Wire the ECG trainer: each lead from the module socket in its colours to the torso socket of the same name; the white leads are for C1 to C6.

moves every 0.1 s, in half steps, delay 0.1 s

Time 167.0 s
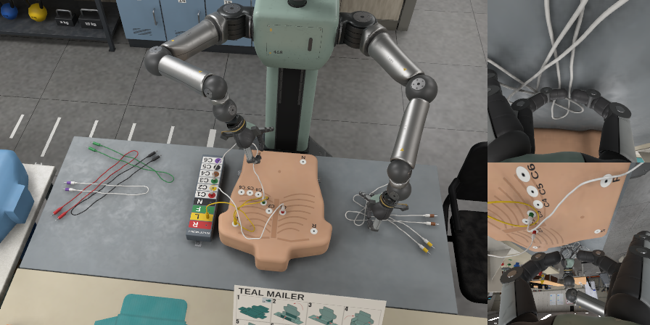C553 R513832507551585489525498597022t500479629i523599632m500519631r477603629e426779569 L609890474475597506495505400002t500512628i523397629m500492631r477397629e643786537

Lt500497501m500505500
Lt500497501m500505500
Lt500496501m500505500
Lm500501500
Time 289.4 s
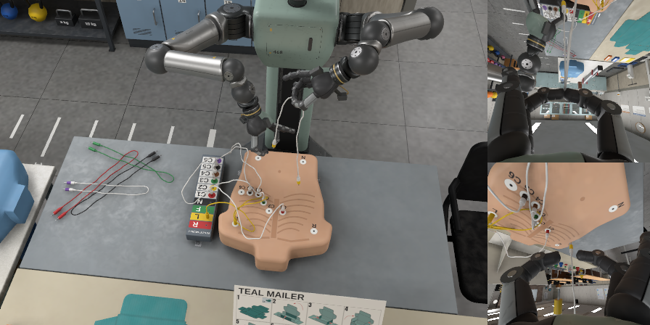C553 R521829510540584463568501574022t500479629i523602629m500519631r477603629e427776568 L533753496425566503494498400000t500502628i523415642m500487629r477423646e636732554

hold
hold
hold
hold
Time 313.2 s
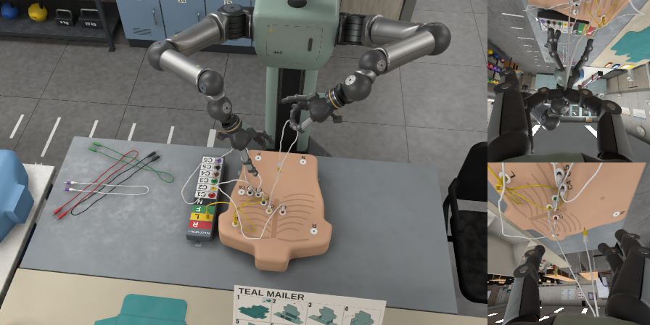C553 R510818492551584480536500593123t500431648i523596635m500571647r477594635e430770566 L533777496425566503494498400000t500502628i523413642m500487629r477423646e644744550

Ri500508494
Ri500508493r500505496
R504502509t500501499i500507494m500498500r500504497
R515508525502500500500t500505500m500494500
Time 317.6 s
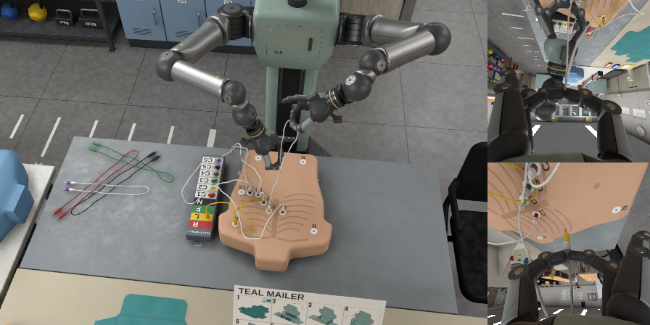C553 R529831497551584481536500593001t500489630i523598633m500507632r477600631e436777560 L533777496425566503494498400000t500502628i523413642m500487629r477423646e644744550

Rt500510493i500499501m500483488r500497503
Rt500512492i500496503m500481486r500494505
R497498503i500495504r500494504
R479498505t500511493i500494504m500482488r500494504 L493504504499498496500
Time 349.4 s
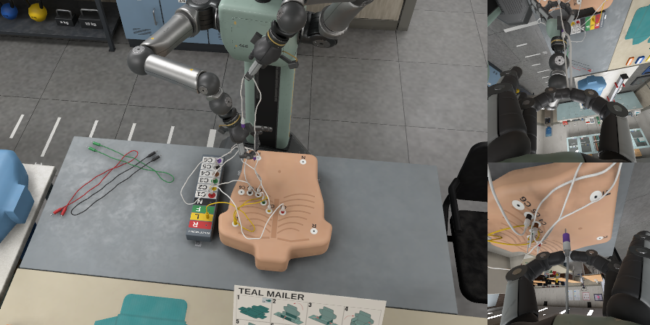C553 R508839515550584477542500591004t500487629i523599632m500509631r477603629e410781572 L502747517452588504465485408000t500510630i523422645m500496632r477422645e587713572

Rt500505500
Rt500503498i500503497m500495497r500499501
Rt500508494i500501499m500487491r500495504
Rt500512491i500497502m500480485r500494505
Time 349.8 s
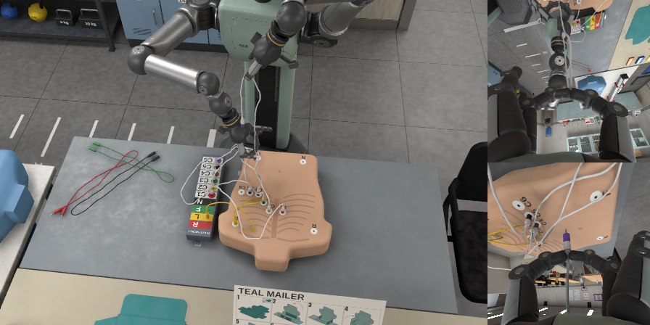C553 R508839515550584477542500591001t500489630i523598633m500507632r477602630e410781572 L502747517452588504465485408000t500510630i523422645m500496632r477422645e587713572

Rt500513491i500495504m500479485r500494505
Rt500510493i500494504m500483489r500494505
Rt500507495i500496503m500489493r500494505
Rr500493505
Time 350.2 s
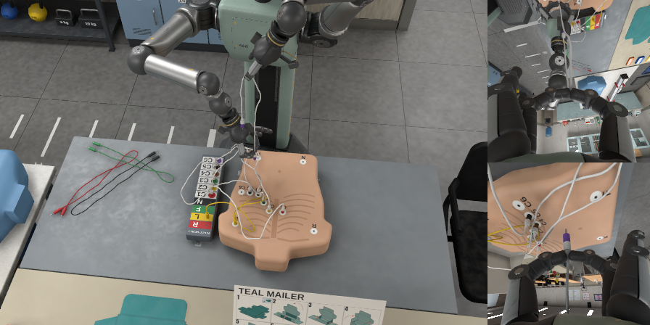C553 R508839515550584477542500591001t500489630i523590639m500507632r477596635e410781572 L502747517452588504465485408000t500510630i523422645m500496632r477422645e587713572

Ri500499500r500493505
R498498500
R490498486r500495503 L499502502
R481500466500498502500 L499506502
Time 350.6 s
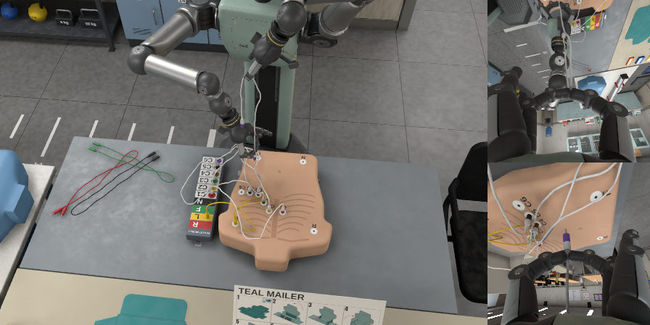C553 R507839514550584477542500591001t500489630i523585643m500507632r477588640e410781572 L502747517452588504465485408000t500510630i523422645m500496632r477422645e587713571

R473502449502496501500 L500512502
R467506440502494500500r500497501 L501520504
R463520435502494500500e519498487 L501540504
R463534435502494501500r500497502e531498482 L501558504
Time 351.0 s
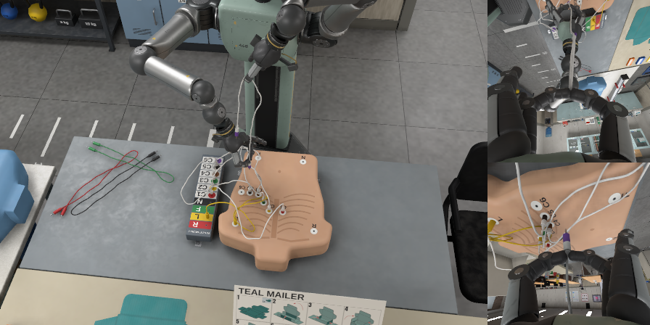C553 R501841502550584480538499592001t500489630i523583643m500507632r477584642e414780570 L502751517452588504465485408000t500510630i523422645m500496632r477422645e591716568

R473544451500494502500r500495502 L502564501
R483546471500496500500 L502562501
R491538488500498500500r500498501 L499548504
R495532497500498500500r500498501 L498536507
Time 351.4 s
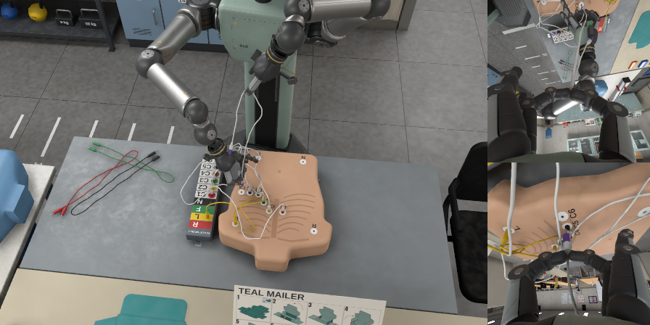C553 R496852493551585484534497594001t500489630i523583643m500507632r477579645e418783567 L502766517452588504465485408000t500510630i523422645m500496632r477422645e597723563

R499514502 L499516504
hold
hold
R500498502
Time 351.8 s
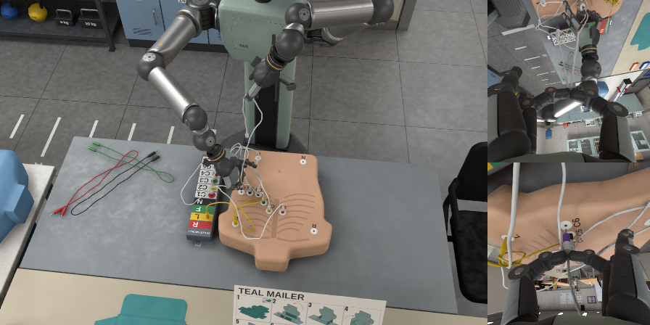C553 R496854493551585484534497594001t500489630i523583643m500507632r477578645e418784567 L502768517452588504465485408000t500510630i523422645m500496632r477422645e598724562

hold
hold
hold
hold
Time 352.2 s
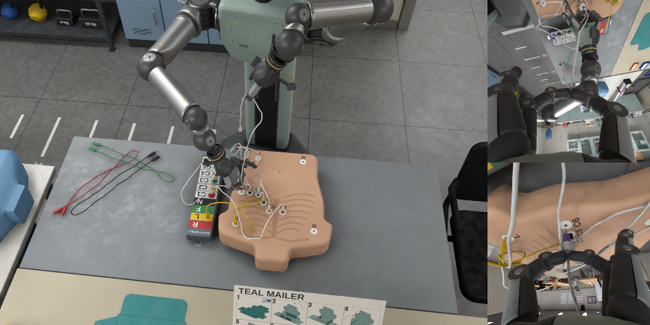C553 R496854492551585484534497594001t500489630i523583643m500507632r477578645e419784567 L502768517452588504465485408000t500510630i523422645m500496632r477422645e598724562

hold
hold
hold
hold
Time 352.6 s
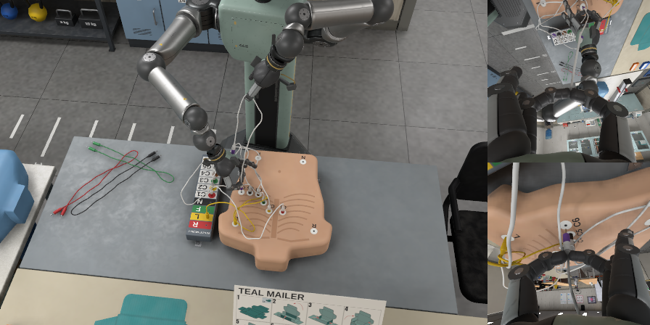C553 R496854493551585484534497594001t500489630i523583643m500507632r477578645e419784567 L502768517452588504465485408000t500510630i523422645m500496632r477422645e598724562

hold
hold
hold
hold
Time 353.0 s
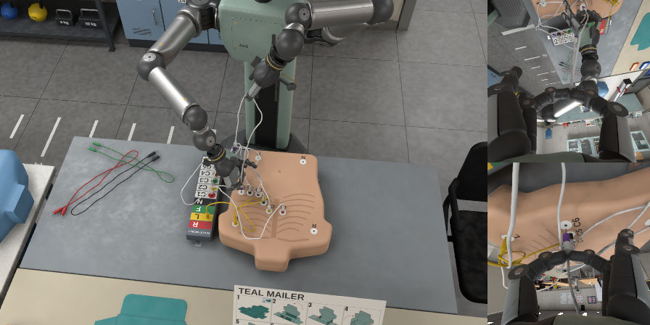C553 R496854492551585484534497594001t500489630i523583643m500507632r477578645e419784567 L502768517452588504465485408000t500510630i523422645m500496632r477422645e598724562

hold
hold
R500500502 L501504504
R500504502 L501508504
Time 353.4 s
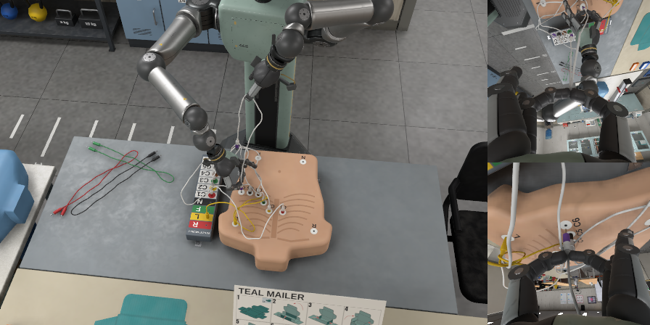C553 R496854492551585484534497594001t500489630i523583643m500507632r477578645e419784567 L502768517452588504465485408000t500510630i523422645m500496632r477422645e598724562

R500506502 L499510502
R500504502 L499510502
R500504502 L499510504
R499506504 L499508504
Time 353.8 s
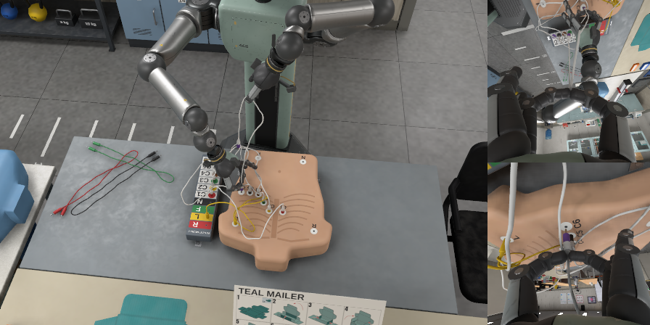C553 R496855492551585484534497594001t500489630i523583643m500507632r477578645e419785567 L502771517452588504465485408000t500510630i523422645m500496632r477422645e599725561

R499506504 L500508502
R499506502 L500508502
R500506502
R500506502 L499500504
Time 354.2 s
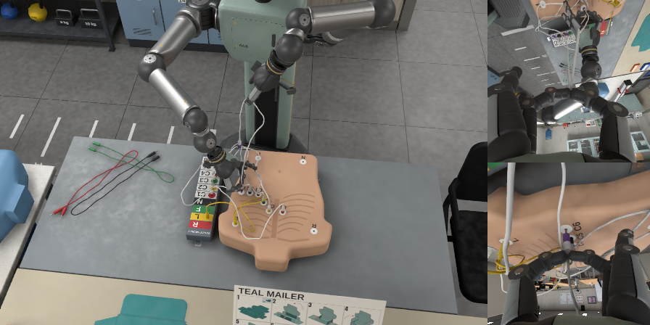C553 R496857492551585484534497594001t500489630i523583643m500507632r477578645e419786567 L502773517452588504465485408000t500510630i523422645m500496632r477422645e600726560

R499506502t500508495m500487492
Rt500509494m500485490
Rt500511493m500483489
Rt500512492m500481487
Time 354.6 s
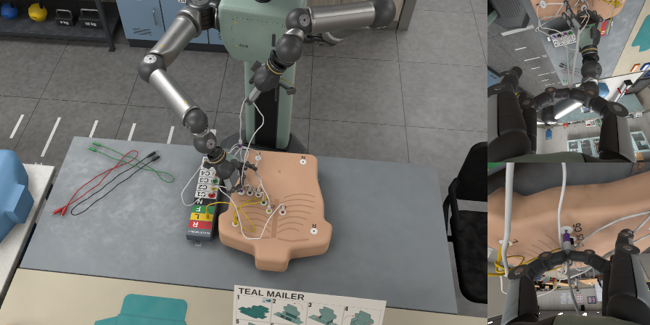C553 R496857492551585484534498594001t500489630i523583643m500507631r477578645e419786567 L502773517452588504465485408000t500510630i523422645m500496632r477422645e600726560

Rt500513491m500480485
Rm500479485
hold
hold
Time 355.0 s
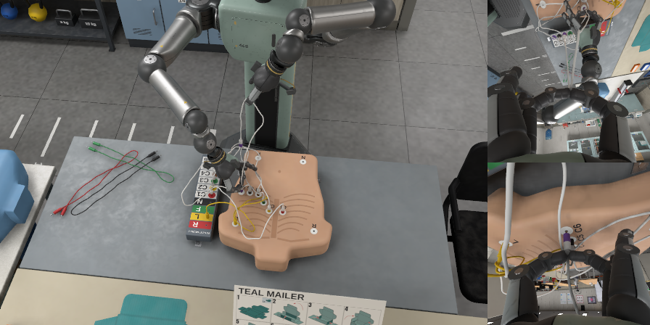C553 R496857492551585484534498594001t500489630i523583643m500507631r477578645e419786567 L502773517452588504465485408000t500510630i523422645m500496632r477422645e600726560

hold
hold
hold
hold
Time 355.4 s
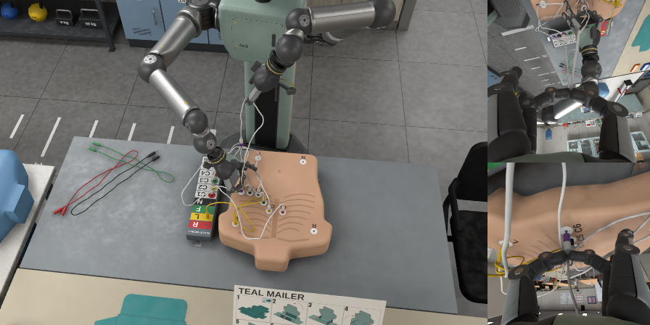C553 R496857492551585484534498594001t500489630i523583643m500507631r477578645e419786567 L502773517452588504465485408000t500510630i523422645m500496632r477422645e600726560

hold
hold
Rt500519485i500506496m500471475r500501499
R499506504t500524480m500466466
R499510504m500465465
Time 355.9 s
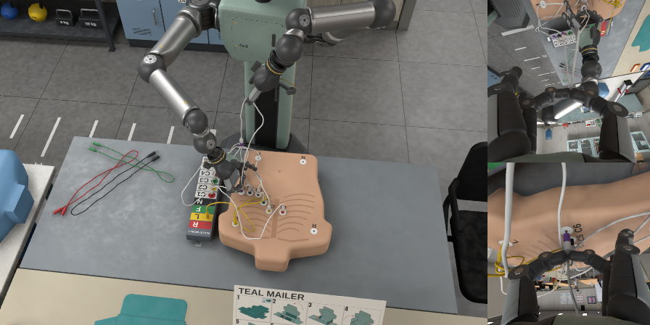C553 R496857492551585484534498594001t500489630i523584643m500507631r477578645e419786567 L502773517452588504465485408000t500510630i523422645m500496632r477422645e600726560

R499512502t500524479i500505497
R499516502m500465464r500499500
R499518504
R499520504
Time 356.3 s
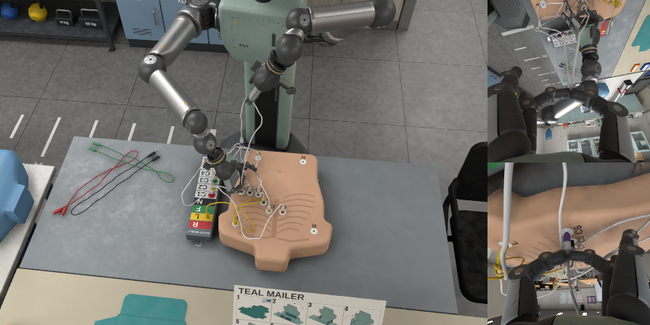C553 R496859492551584483534498594001t500489630i523588641m500507631r477578645e419787567 L502773518452588504465485408000t500510630i523422645m500496632r477422645e600726560

R499522504
R501520504
R499526504
R499530504
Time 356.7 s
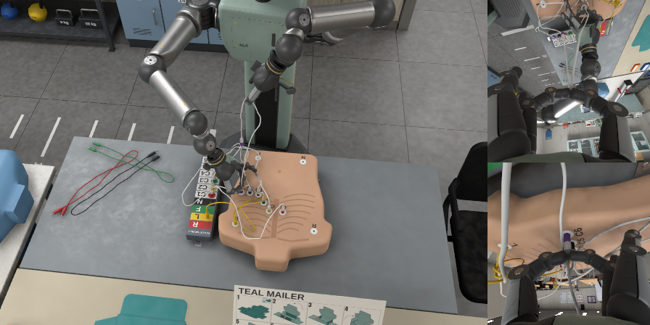C553 R496859492551584483534498594001t500489629i523589640m500508631r477577645e419788567 L502773518452588504465485408000t500510630i523422645m500496632r477422645e600726560

R499534504
R499538504
R499542504
R499544504
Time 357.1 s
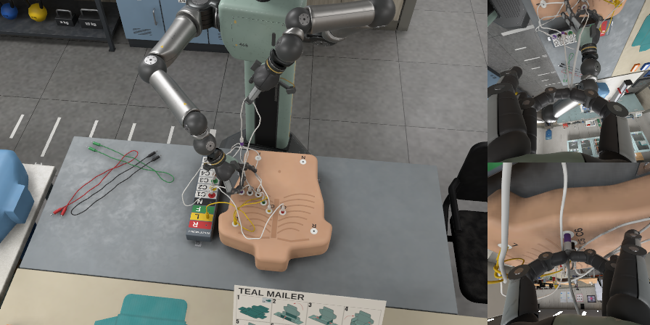C553 R496860492552584482534499594001t500489628i523589640m500508630r477577645e419788567 L502773518452588504465485408000t500510630i523422645m500496632r477422645e600726560

R500500498500500500500
Rt500524481m500463467
R501502498
hold
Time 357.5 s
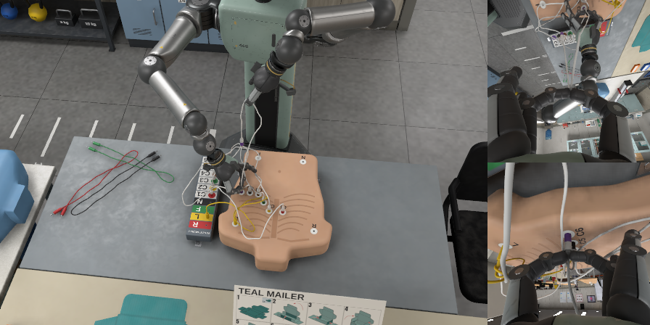C553 R496859492552584483534499594001t500490630i523589640m500508631r477578645e418788567 L502773517452588504465485408000t500510630i523422645m500496632r477422645e600726560

hold
Rt500524479m500464464
R500500502
hold
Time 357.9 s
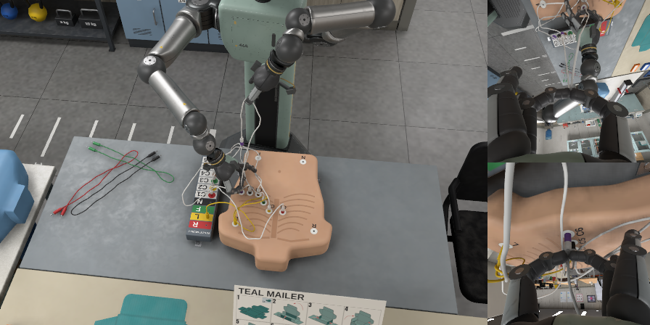C553 R496859492552584482534499594000t500489630i523589640m500508631r477578645e418788567 L502773517452588504465485408000t500510630i523422645m500496632r477422645e600726560

L500500502
hold
R500498502
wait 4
Rt500523481m500466467r500502500
Rt500514489i500504497m500478482r500509496
Rt500500496i500511491m500497495r500518490
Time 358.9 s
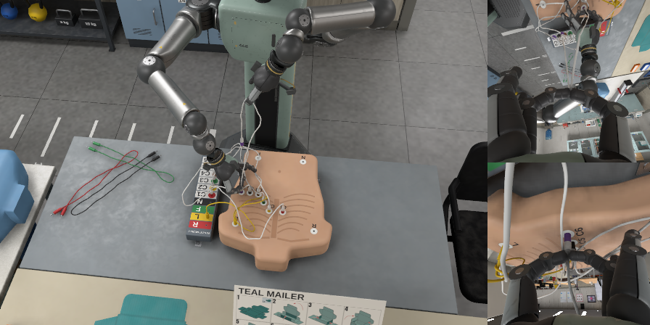C553 R496859492552584482534499594000t500489630i523589640m500507632r477580644e418788568 L502773517452588504465485408000t500510630i523422645m500496632r477422645e600726560

Rt500494499m500507499r500522485
Rt500494499i500511491m500508499r500516489
Rt500493500i500508494m500509500r500510492
Rm500504500
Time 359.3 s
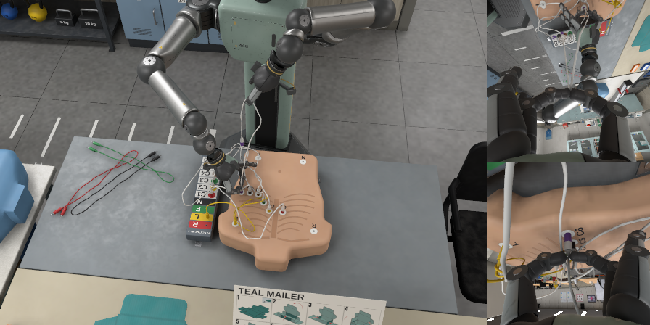C553 R496859492552584482534499594009t500485629i523596635m500513630r477600631e418788567 L502773517452588504465485408000t500510630i523422645m500496632r477422645e600726560

Rt500496500i500506495m500501500
R493492506t500495500m500502500
R483480513t500496501i500502498m500504501
R473462525
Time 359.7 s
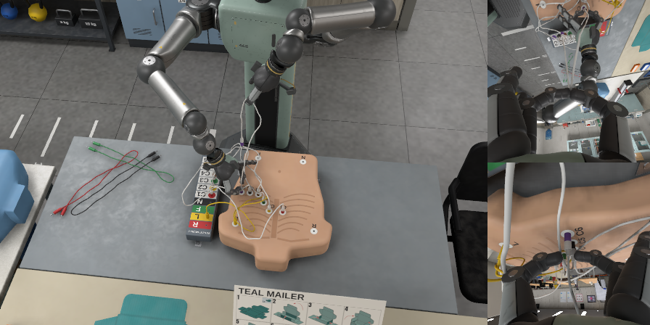C553 R494857493551584482534499594019t500480628i523602629m500517630r477602629e416787568 L502773517452588504465485408000t500510630i523422645m500496632r477422645e600726560

R466442539t500499501
R466426554500502500500i500502498m500501500
R467416568500506500500i500503497
R474412577500508500500
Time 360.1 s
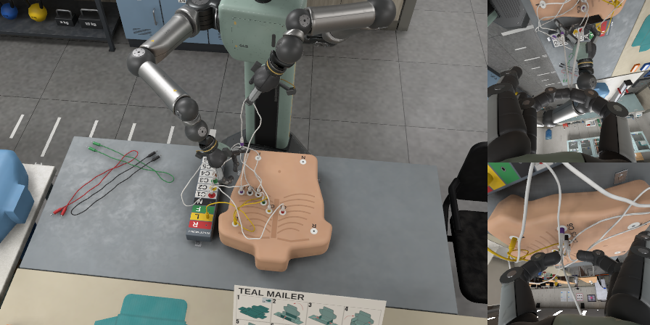C553 R488845502551584481535499593022t500479629i523600631m500519631r477603629e404781577 L502773517452588504465485408000t500510630i523422645m500496632r477422645e600726560

R481408581502510500500
R488408577502510500500
R497418569500510500500
R507428554500508500500e485462524
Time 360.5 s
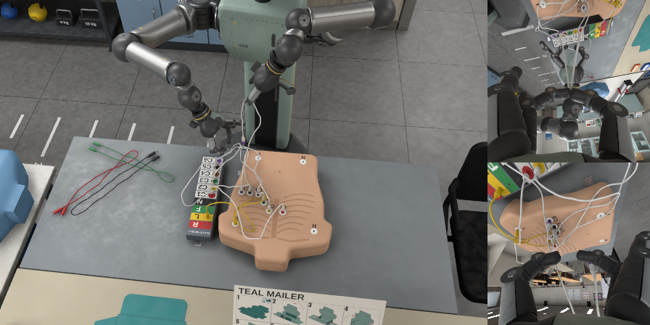C553 R483825518549584477543500590022t500479629i523600631m500519631r477603629e394774587 L502773517452588504465485408000t500510630i523422645m500496632r477422645e600726560

R516448533500506500500
R518464516
R512482507
hold
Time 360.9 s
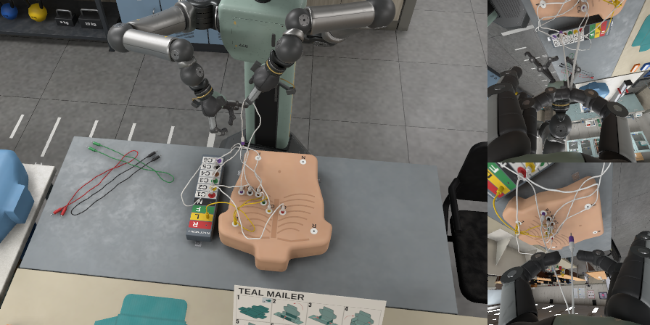C553 R486815524548584475546500589022t500479629i523600631m500519631r477603629e395769588 L502773517452588504465485408000t500510630i523422645m500496632r477422645e600726560

hold
hold
hold
R512512499
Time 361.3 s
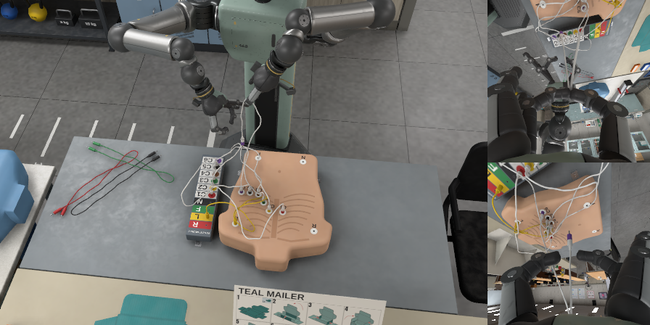C553 R486815524548584475546500589022t500479629i523600631m500519631r477603629e395769588 L502773517452588504465485408000t500510630i523422645m500496632r477422645e600726560

R523526494
R531532490
R534528487
R536520487
